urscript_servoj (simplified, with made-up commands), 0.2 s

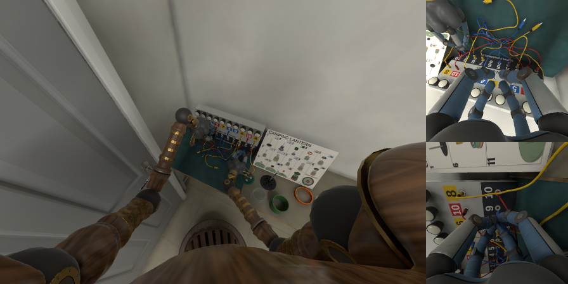R joints -27 -14 8 85 -94 -55 -26, 605 -327 72, 80 -59 -12, 35 62 -70, 0, tips 0 -8 178, 16 -1 178, 0 7 178, -12 0 176. L joints 5 25 -34 99 30 -92 -40, 684 -94 253, 22 -45 -87, -16 86 -49, 19, tips 0 20 179, 19 0 179, 0 -20 179, -20 0 179. Torso joints 549. Base. Head -10 54. Camera 107 -14 983, 57 -11 -81, -18 -98 0
right: servoj([-0.4723, -0.2499, 0.1414, 1.4793, -1.6355, -0.9535, -0.4494])
right: rq_move(255)
right: set_thumb([0.000, -0.008, 0.178])
right: set_index([0.016, -0.001, 0.178])
right: set_middle([0.000, 0.007, 0.178])
right: set_ring([-0.012, 0.000, 0.176])
left: servoj([0.0950, 0.4281, -0.6000, 1.7352, 0.5237, -1.6134, -0.6902])
left: rq_move(230)
left: set_thumb([0.000, 0.020, 0.179])
left: set_index([0.019, 0.000, 0.179])
left: set_middle([0.000, -0.020, 0.179])
left: set_ring([-0.020, 0.000, 0.179])
set_torso([0.549])
set_base([0.000, 0.000, 0.0000])
set_head([-0.1827, 0.9484])

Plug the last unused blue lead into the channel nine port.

right: servoj([-0.4632, -0.2259, 0.1717, 1.4512, -1.6409, -0.9142, -0.4439])
right: set_thumb([0.000, 0.014, 0.163])
right: set_index([-0.015, 0.000, 0.157])
right: set_middle([0.000, -0.023, 0.155])
right: set_ring([0.014, 0.000, 0.158])
left: set_thumb([0.000, 0.020, 0.178])
left: set_index([0.020, 0.001, 0.179])
left: set_middle([0.000, -0.019, 0.179])
left: set_ring([-0.019, 0.000, 0.179])
set_base([0.000, 0.000, 0.0001])
set_head([-0.1824, 0.9468])
